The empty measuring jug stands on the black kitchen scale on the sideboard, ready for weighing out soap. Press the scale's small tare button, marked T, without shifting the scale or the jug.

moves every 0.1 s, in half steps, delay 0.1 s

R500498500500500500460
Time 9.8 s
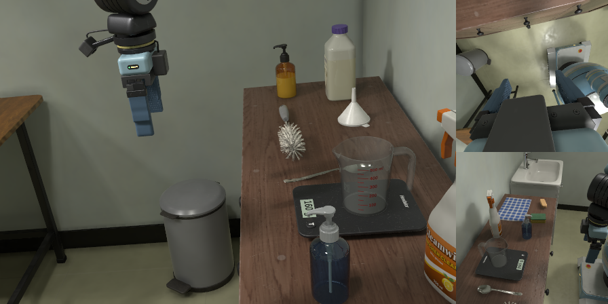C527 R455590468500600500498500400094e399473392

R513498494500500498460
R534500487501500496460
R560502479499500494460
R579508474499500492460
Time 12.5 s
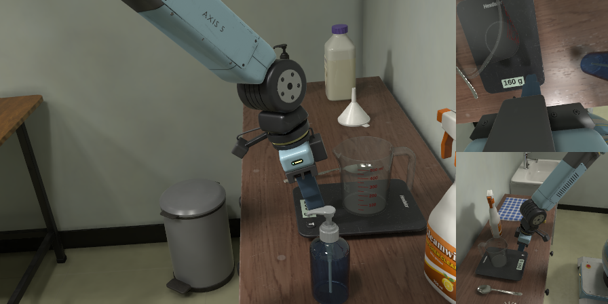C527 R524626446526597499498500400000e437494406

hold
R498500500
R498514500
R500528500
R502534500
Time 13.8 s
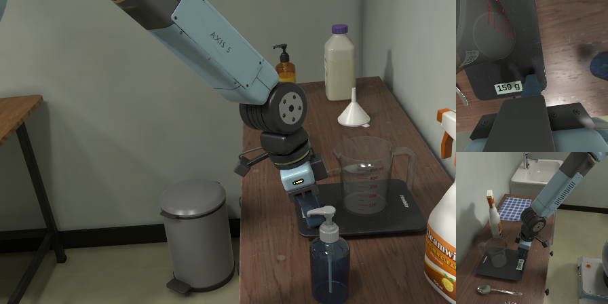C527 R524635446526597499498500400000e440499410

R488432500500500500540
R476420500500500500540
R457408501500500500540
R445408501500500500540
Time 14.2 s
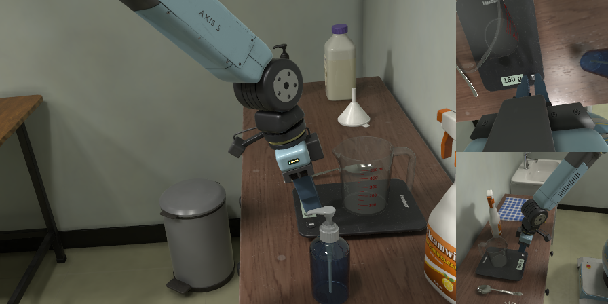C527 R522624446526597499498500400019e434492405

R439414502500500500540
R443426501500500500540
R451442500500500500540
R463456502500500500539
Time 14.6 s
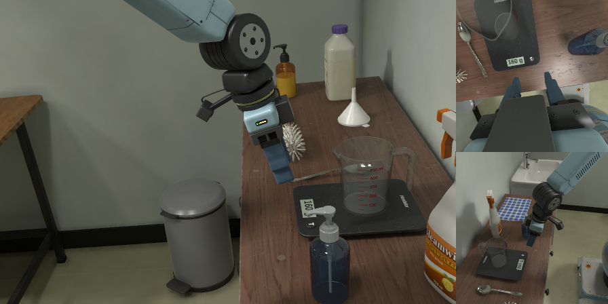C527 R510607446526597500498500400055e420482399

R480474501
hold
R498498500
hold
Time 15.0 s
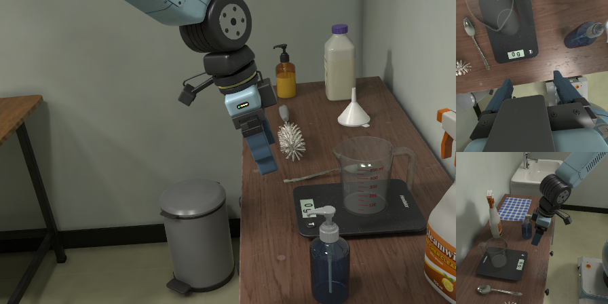C527 R505601446526597500498500400091e415479396

hold
hold
hold
hold
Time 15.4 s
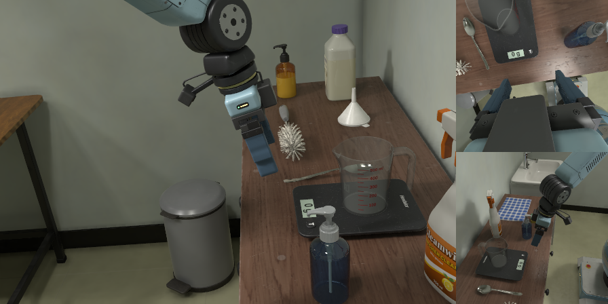C527 R505601446526597500498500400094e415479396

hold
hold
hold
hold
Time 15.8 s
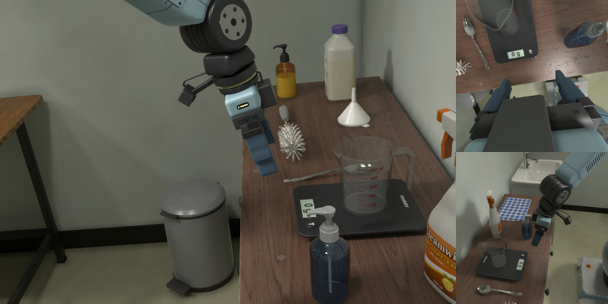C527 R505601446526597500498500400094e415479396

done
